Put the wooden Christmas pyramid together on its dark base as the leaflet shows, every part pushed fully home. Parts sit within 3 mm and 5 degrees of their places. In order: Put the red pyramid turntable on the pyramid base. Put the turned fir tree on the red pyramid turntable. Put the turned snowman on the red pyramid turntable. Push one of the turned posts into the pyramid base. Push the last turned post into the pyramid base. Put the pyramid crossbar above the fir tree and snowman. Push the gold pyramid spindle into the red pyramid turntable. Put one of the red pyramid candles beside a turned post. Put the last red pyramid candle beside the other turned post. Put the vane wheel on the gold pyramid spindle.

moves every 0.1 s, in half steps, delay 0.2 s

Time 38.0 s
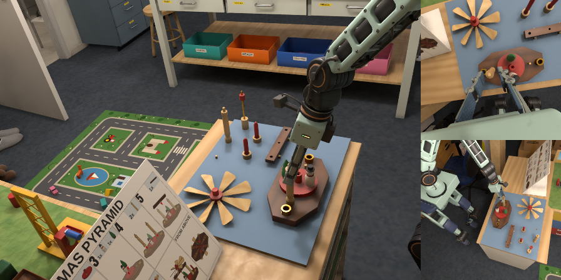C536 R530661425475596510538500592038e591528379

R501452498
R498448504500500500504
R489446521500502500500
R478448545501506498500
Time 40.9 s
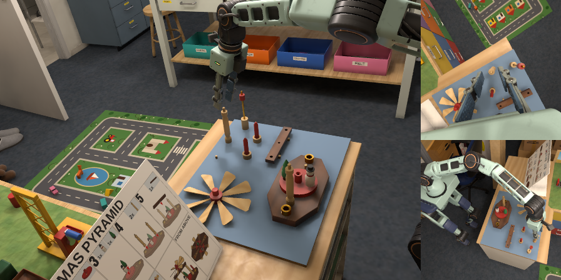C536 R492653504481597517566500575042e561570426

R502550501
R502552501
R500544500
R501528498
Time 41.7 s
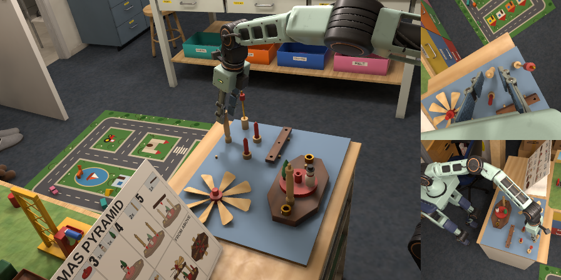C536 R492666504481597517566500575042e559576426

R500500500500500500460
R500500500500500500460
hold
hold
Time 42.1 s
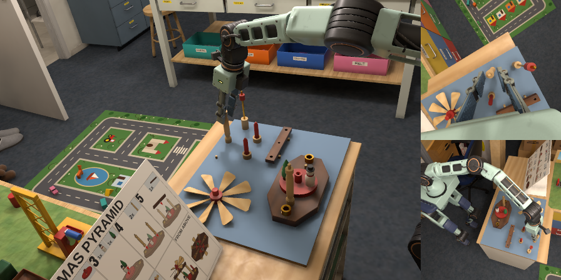C536 R492666504481597517566500575030e559576426

hold
hold
hold
R500474500
R503448499
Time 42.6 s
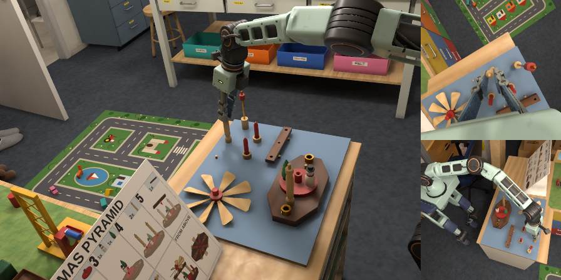C536 R492666504481597517566500575018e559576426

R519436485
R533438470
R549440455
R563448446
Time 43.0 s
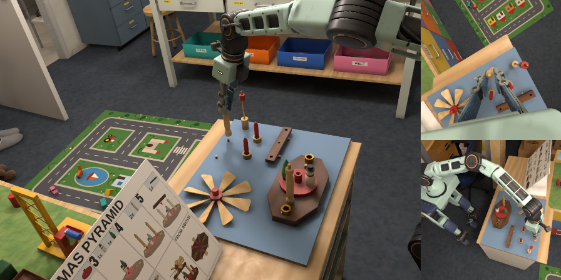C536 R494658502480597517566500575018e560570423

R568462440
R572472438499498497500
R574482437
R575490435
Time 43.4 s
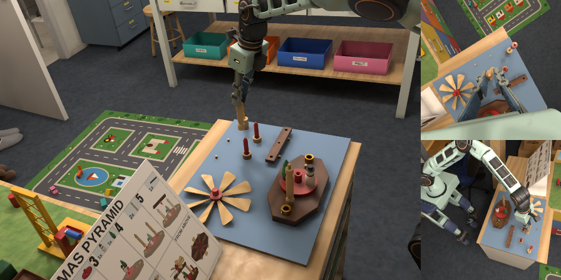C536 R506646491479596517566501575018e566552409

R575498435
R575504435499498497500
R574508437
R574514437
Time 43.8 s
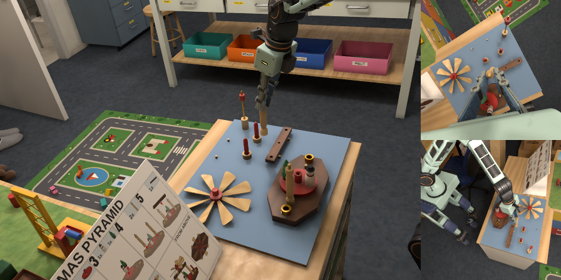C536 R523644477479596517565501576018e576537396

R572524438499498497500
R566532444
R550540458
R531540473501500498500
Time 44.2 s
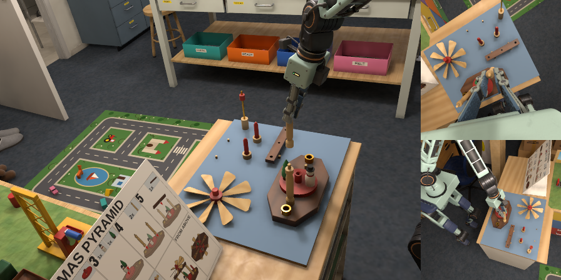C536 R539647462479596516564501577018e588527389

R515528488
R504514496
R500506500
hold
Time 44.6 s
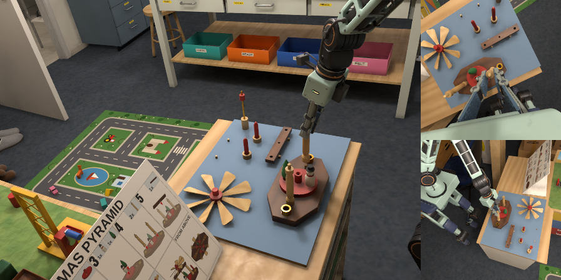C536 R546654456480596517564500577018e591525389

hold
R500500500
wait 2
R498506499
R497512496
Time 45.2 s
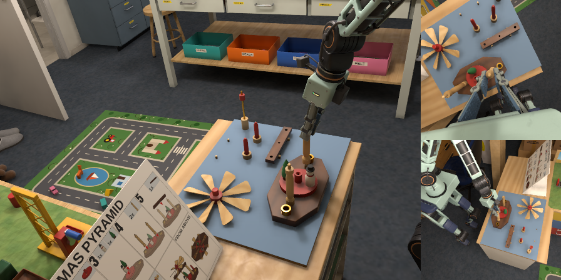C536 R546655456480596517564500577018e590526390

R497514496
R499514497
R500514500
R500514500
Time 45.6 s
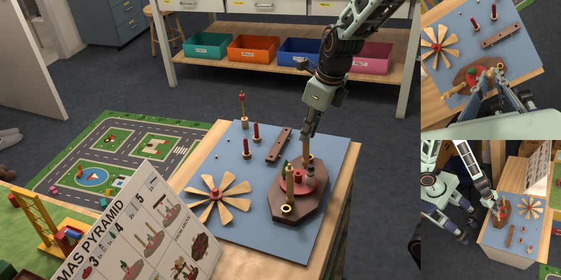C536 R546657455480596517564500577018e589526390

R500514500
R500514500
R500508500
R501506498
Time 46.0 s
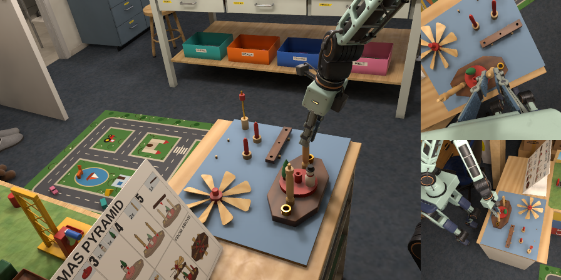C536 R546661455480596517564500577018e587527392

hold
hold
R501504498498500499520
R501502498
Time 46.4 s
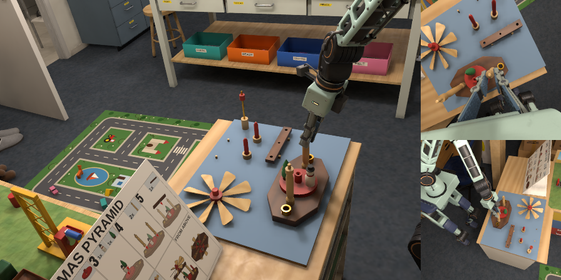C536 R546661455479596517564500577018e587527392

R500500500
hold
hold
hold
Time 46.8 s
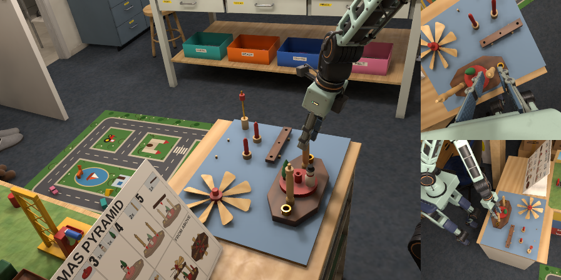C536 R546661455480597516564500577038e587528392

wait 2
R500482500
R500464500
R500454500
R499452502500502500506
R494460513498514499500
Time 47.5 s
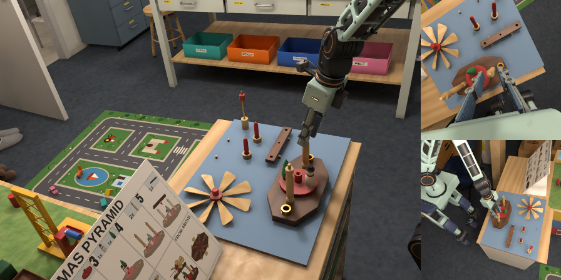C536 R546657455480597516564500577038e590526390

R488474523495526497500
R485492530493532496500
R486506533492534498500
R485514535492536498500
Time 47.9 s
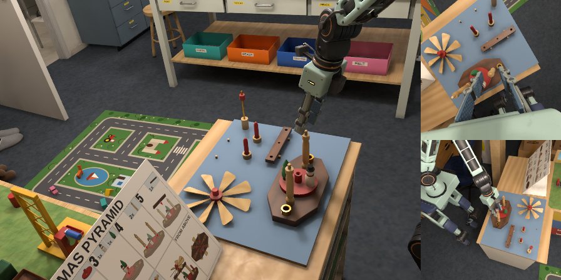C536 R545648458482597516571501570044e591526386

R486516533492538498500
R486518533492538498500
R486522533494536499500
R484524532494536499500
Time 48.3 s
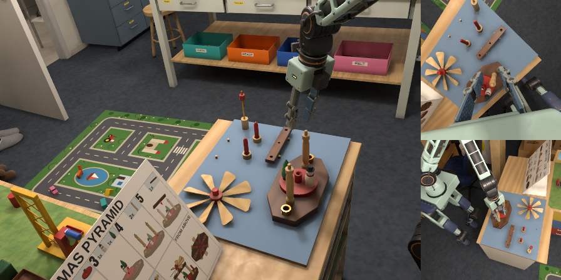C536 R542650465488598515588503548044e580534387

R485524530491536500500
R487526531491536500500
R486528533494536499500
R486528533494536499500
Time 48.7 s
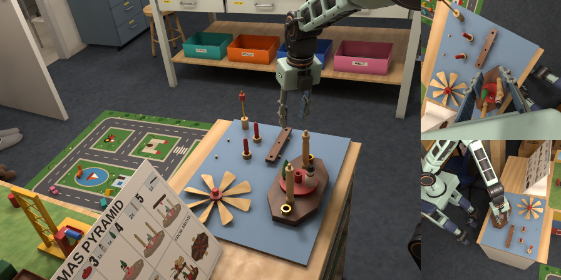C536 R538655472493599512598504521044e571544392

R486528533492536498500
R486532533492536498500
R485536530491536500500
R485540530493534501500
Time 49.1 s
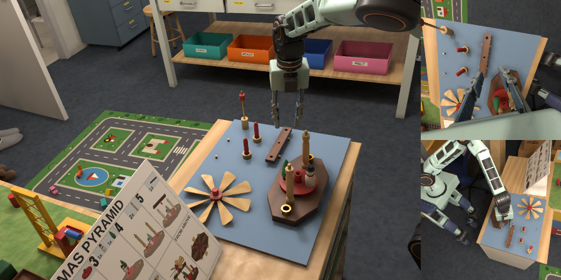C536 R535661480497600507600503493044e564555399

R486544533494534499500
R488548528494530499500
R491548518496522500500
R496532509499512502500
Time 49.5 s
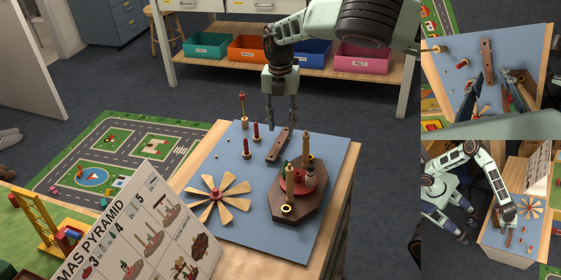C536 R532670487500600502594500466044e559566409

R498516504
hold
R500502500
hold
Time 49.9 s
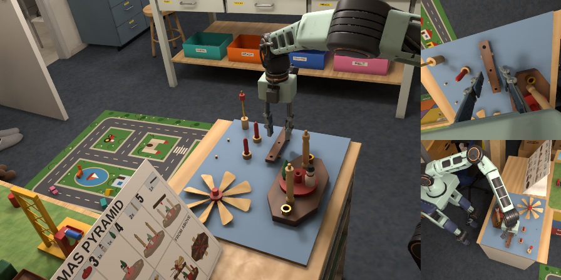C536 R531677489500600500590500456044e557572414

hold
R500520500
R499540502
R501542503
R501530503
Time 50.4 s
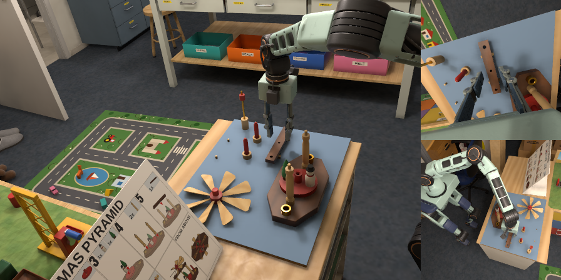C536 R531679489500600500590500456044e557573414

R500516500
hold
hold
R500500500500500500460
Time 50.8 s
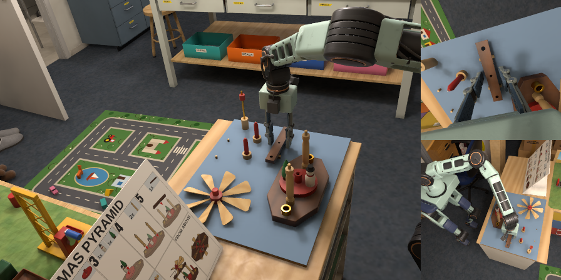C536 R531686490500600500590500457044e556577415

R500500500500500500460
R500500500500500500460
R500500500500500500465
hold
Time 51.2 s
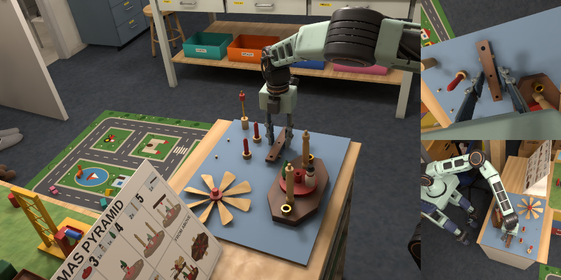C536 R531686490500600500590500457035e556577415

hold
hold
hold
R500488500
R498476495
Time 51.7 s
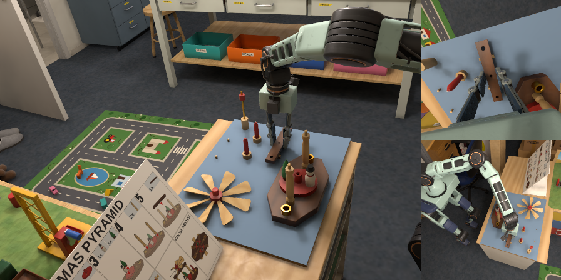C536 R531686490500600500590500457027e556577415

R493464470
R488454443
R489444428
R496438424
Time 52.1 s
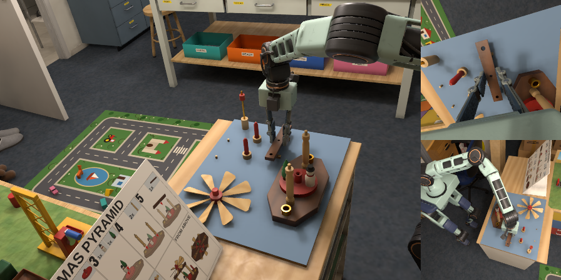C536 R530682487500600500590500456027e557573412

R501436427
R503434428496500498500e522456435
R505432427e528456436
R508434426
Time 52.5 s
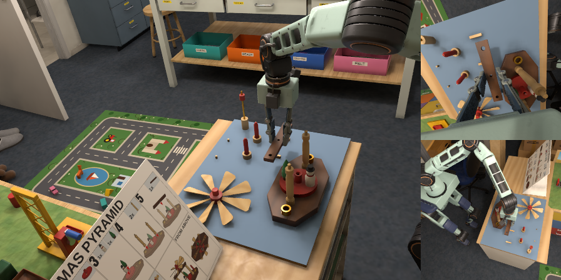C536 R529668471499600501590501456027e560561397

R510434427
R510438431
R510454440
R508472453
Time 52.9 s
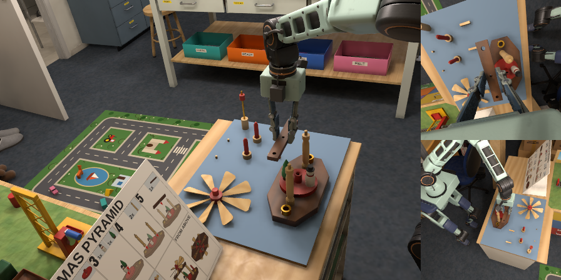C536 R530654454499600500590501456027e568551382

R504490475
R501504494
hold
R500504500
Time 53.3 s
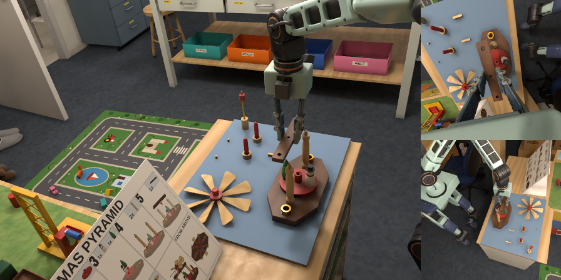C536 R532647444499600500590500456027e574545374

hold
R500500500
hold
hold
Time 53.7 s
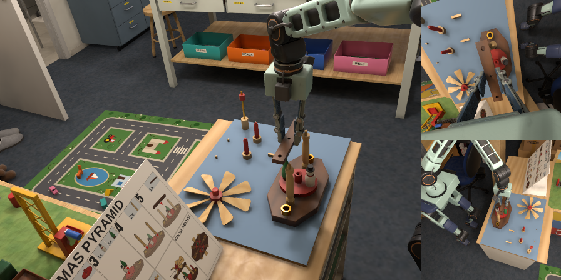C536 R532648444500600499590500456027e574546374

hold
R512502495
R521502490
R523500489
R522502491
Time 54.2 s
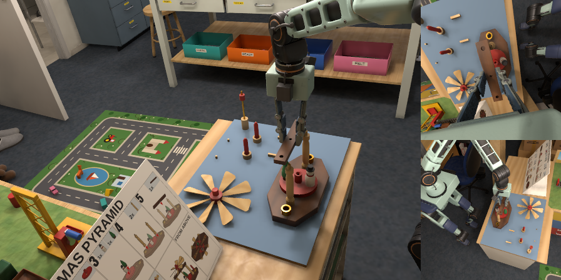C536 R533648443500600499590500456027e574545374

R513504496
R503506499
R500510500
R500512500
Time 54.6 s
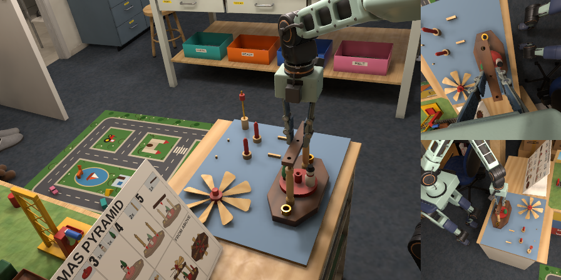C536 R537649442499600499590500456027e576543372

R500514500
R500516500
R500516500
R500514500
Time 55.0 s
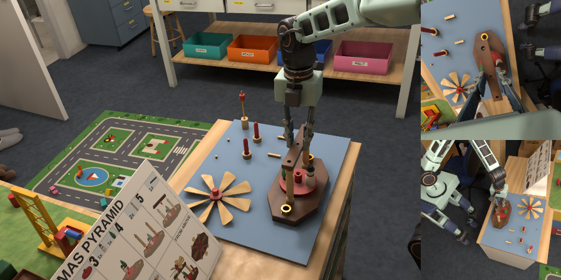C536 R537651442500600499590500456027e575545372

R500508500
R501504498
hold
hold
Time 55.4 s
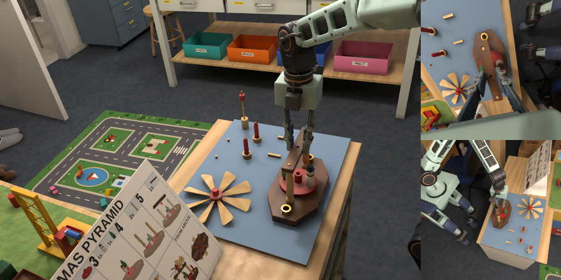C536 R537653442499600499590500456027e574546373

R500502500498500499517
hold
R500500500500500500500
hold
hold
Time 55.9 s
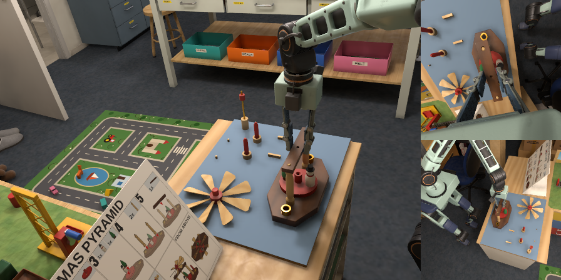C536 R537654442500600499590500456036e574546373

hold
hold
hold
R500482500
R497466505500498500493
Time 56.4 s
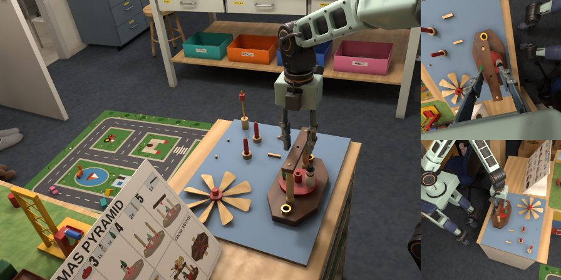C536 R537653442500600499590500456044e574545373

R488466532504486500500
R477476560506474501500
R469486576508468502500
R468490582508464502500
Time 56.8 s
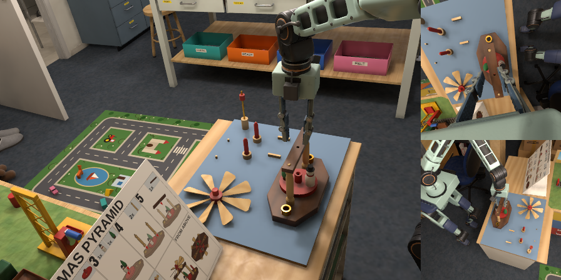C536 R535647446499600501593501463037e575544374

R468492582510464503500
R468494582510464503500
R468496582510464503500
R466496581510464503500
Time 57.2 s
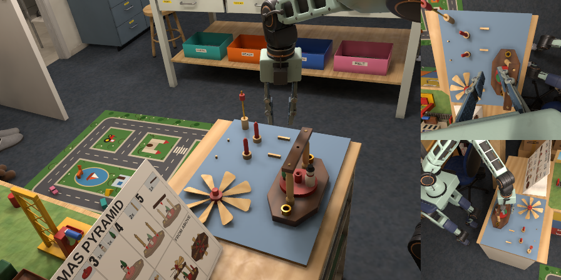C536 R528645464498600506599503489037e570546386

R467498580510464503500
R469498580510466503500
R468498582509466504500
R469500580509464504500
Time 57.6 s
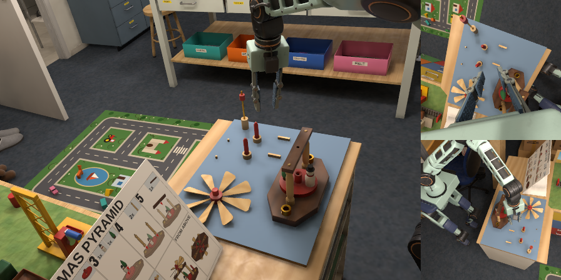C536 R521645482495599512598503517037e566550399

R468502582512464504500
R466502581512464504500
R466504581509464504500
R469506580509466504500
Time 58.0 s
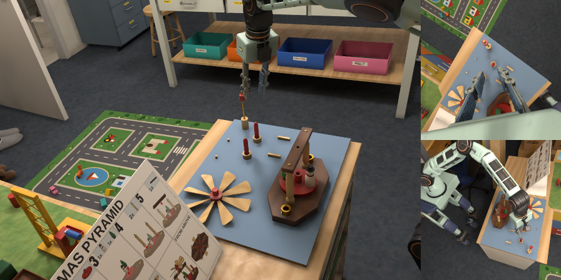C536 R514645501490598516590502543037e565555414

R472512569509470504500
R477514551507476504500
R487512529
R496512509
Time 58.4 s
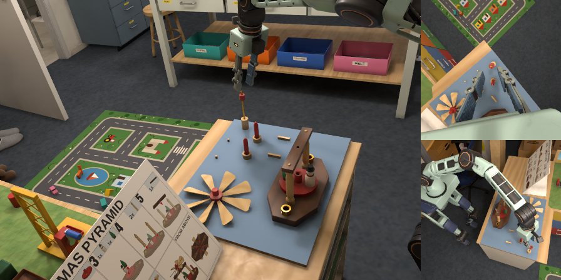C536 R508647517485597518577500564037e565563429

R498506499501500503500
hold
R500500500
hold
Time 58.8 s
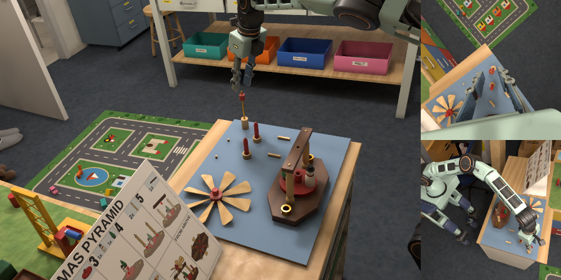C536 R507649519483597519574500567037e565566433

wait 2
R500526500
R501550498
R501554498
R498538499
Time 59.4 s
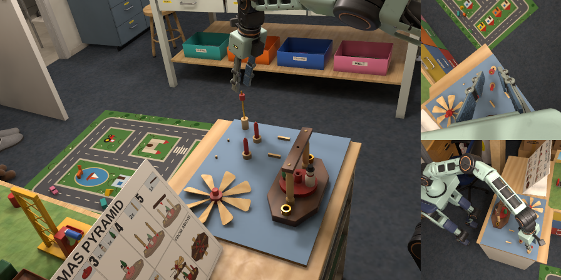C536 R507651519483597519575500567037e565567433

R501522498
hold
hold
R500500500500500500463
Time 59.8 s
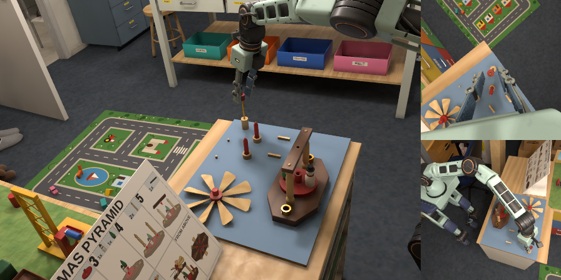C536 R507660519483597519575500567037e564571433

hold
R500500500
hold
hold
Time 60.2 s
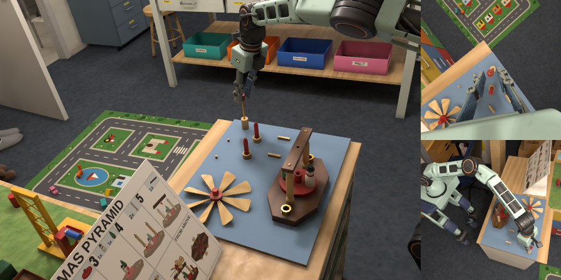C536 R507660519483597519575500567027e564570433

hold
hold
hold
R500478500
R500456500
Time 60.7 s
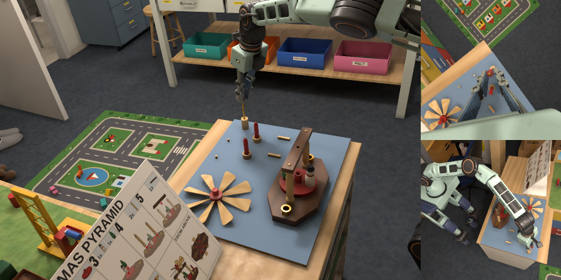C536 R507660519483597519575500567017e564570433

R500440500
R502438496
R516442477
R535450453
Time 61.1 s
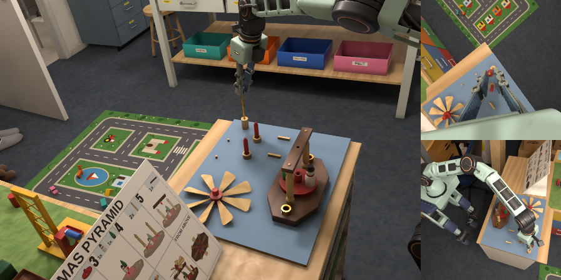C536 R507652519483597519575500567017e565567432

R544454435501502498500
R544456426499504497500
R540458420499506497500
R539460419499506497500
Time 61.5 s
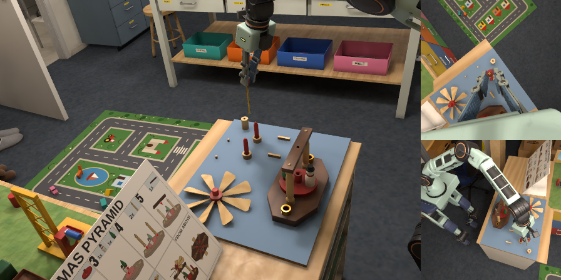C536 R513640510482596520575501566017e568553421

R538462416499506497500
R536464415497506496500
R532466413496508498500
R531470412498508499500
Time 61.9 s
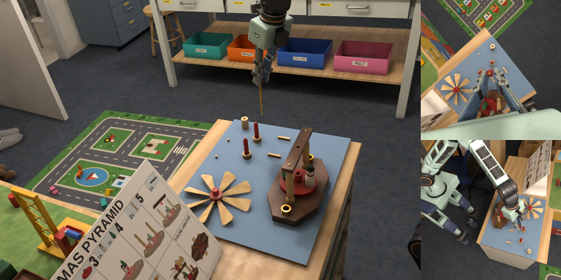C536 R522631492483596520578501563017e575539403

R531470411499508497500
R531470408499508497500
R528472409498508499500
R528476409498510499500e553482430
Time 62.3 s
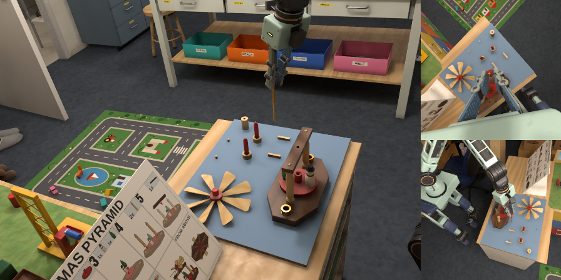C536 R529624472484597520581501558017e586530387

R529478407497510496500
R525484410497510496500
R520492425498508499500
R514502445498506499500
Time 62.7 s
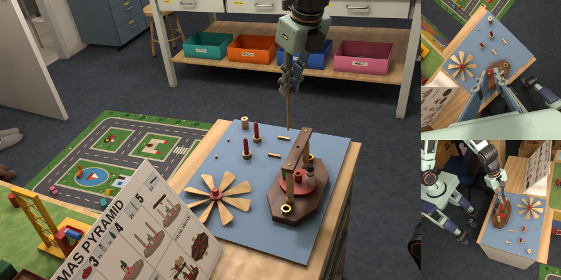C536 R535619452485597521585502553017e598525372

R508508470
R501508489
R498506499
hold
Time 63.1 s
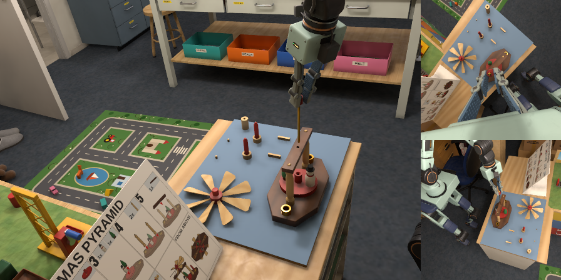C536 R539618440486597521587502549017e605525364

R500500500
hold
hold
hold
